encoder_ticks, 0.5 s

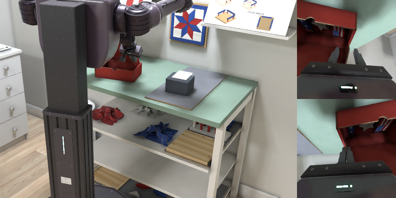R joints 101 28 -120 119 -63 -44 4, 503 -99 115, 66 -2 -75, 9 99 5, 2. L joints 101 32 -119 120 -59 -45 -4, 508 100 116, 67 -2 -74, -4 100 -6, 45. Torso joints 748. Base. Camera -1248 -579 730, 88 20 -42, 24 -97 4
3202,2369,687,3404,1326,1542,2089,2,3192,2411,694,3409,1377,1535,1997,45,748,0,0,2048

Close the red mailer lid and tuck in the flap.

3200,2368,686,3403,1328,1541,2088,0,3247,2460,734,3516,1298,1584,2090,45,749,0,0,2048
